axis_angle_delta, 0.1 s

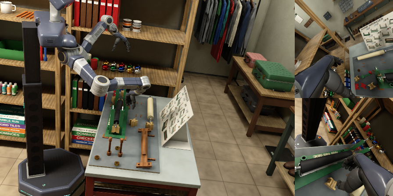R 476 -312 164, 6 -5 -100, -26 96 -6, 44, tips 15 17 124, 21 75 126, 4 77 126, -13 78 122, -28 80 109. L 484 15 435, 0 0 -100, -100 0 0, 96, tips 15 12 123, 21 -106 124, 4 -106 125, -13 -107 122, -28 -104 102. Base. Camera -187 -1861 1114, 40 79 -46, 91 -38 14

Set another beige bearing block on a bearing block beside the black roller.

right position: 1.3 -1.0 -4.4; rotation: 0.38 0.42 -0.82 4.5; gripper: 4.5; thumb: 0.0 0.0 0.0; index: 0.0 0.1 0.0; middle: 0.0 0.0 0.0; ring: 0.0 0.0 0.0; little: 0.0 0.0 0.0
left position: 0.0 0.0 0.0
